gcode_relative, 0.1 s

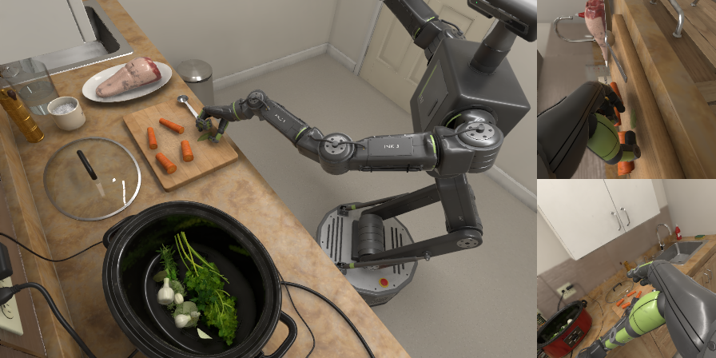R 323 -94 1409, 32 85 -41, 95 -25 21, 96, tips 15 -12 123, 21 106 124, 4 106 125, -13 107 122, -28 104 102. L 756 116 941, 45 62 -64, -83 55 -6, 20, tips 17 -22 107, 17 -71 108, 6 -43 74, -10 -41 66, -21 -39 60. Camera 461 821 1705, 6 -61 -79, -98 -18 7

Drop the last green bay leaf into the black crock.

T1 G91 G1 X-0.2 Y0.2 Z0.1
T2 G91 G1 X0.0 Y-0.4 Z-2.8 A0.0 B0.0 C0.0 S19.9
